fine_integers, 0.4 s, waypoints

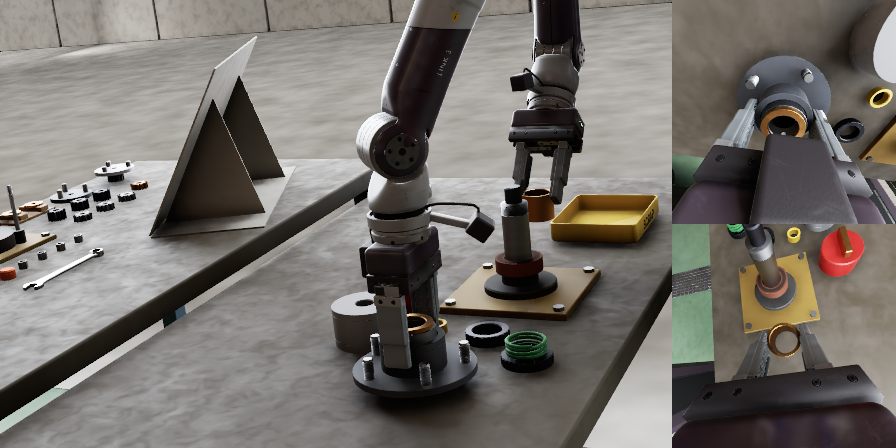R 368 26 103, 10 63 -77, 99 -17 0, 43. L 450 438 50, 1 0 -100, -15 -99 0, 74. Base. Camera 115 1550 520, 33 -90 -27, -94 -31 -12
36810,2555,10296,-19838,-16754,-7164,4266,45032,43830,5027,-31318,2301,-121,7385,0,0,0

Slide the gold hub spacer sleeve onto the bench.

36615,2211,4142,-19892,-16767,-7195,3200,44960,43778,5629,-31321,2297,-167,6262,3,-1,-2
